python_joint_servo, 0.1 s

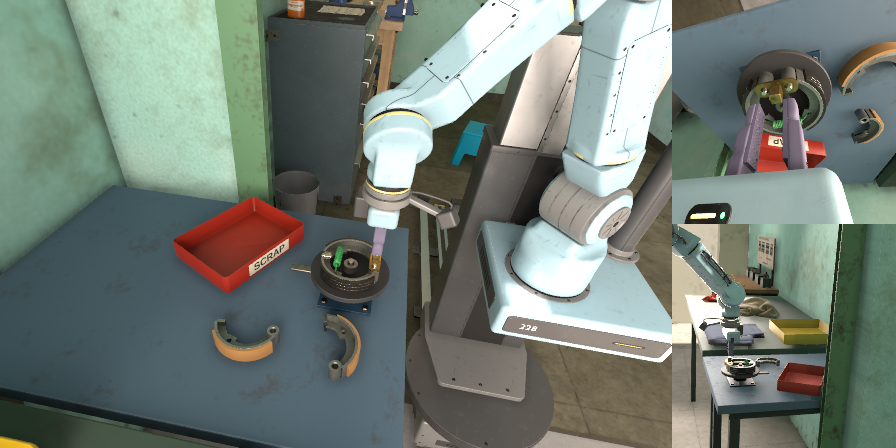R joints 54 17 -10 119 -10 52 9, 246 -360 892, 0 0 -100, 100 2 0, 20. Torso joints 398. Camera 703 -364 1273, -79 -11 -61, -18 98 6
arm.servo_j([0.942, 0.289, -0.180, 2.082, -0.172, 0.904, 0.153])
arm.gripper.move(0.020)
torso.move(0.398)

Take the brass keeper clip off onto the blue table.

arm.servo_j([0.943, 0.313, -0.180, 2.103, -0.152, 0.853, 0.164])
